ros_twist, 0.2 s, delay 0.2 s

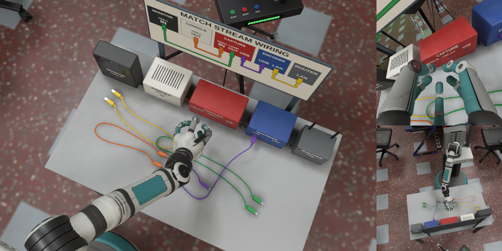R 757 -203 123, 80 10 -60, -58 -16 -80, 33, tips 0 -25 146, 24 -8 147, 14 20 146, -14 20 147, -23 -8 147. Base. Camera 394 -352 1403, 27 13 -95, 43 -90 0

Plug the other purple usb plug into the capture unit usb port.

twist: {linear: {x: -0.079, y: -0.044, z: 0.017}, angular: {x: -0.30, y: 0.39, z: -0.58}}
gripper: {position: 0.034}
thumb: {thumb_x: 0.000, thumb_y: 0.000, thumb_z: 0.000}
index: {index_x: 0.000, index_y: 0.000, index_z: 0.000}
middle: {middle_x: 0.000, middle_y: 0.000, middle_z: 0.000}
ring: {ring_x: 0.000, ring_y: 0.000, ring_z: 0.000}
little: {little_x: 0.000, little_y: 0.000, little_z: 0.000}
cmd_vel: {linear: {x: 0.000, y: 0.000}, angular: {z: 0.00}}
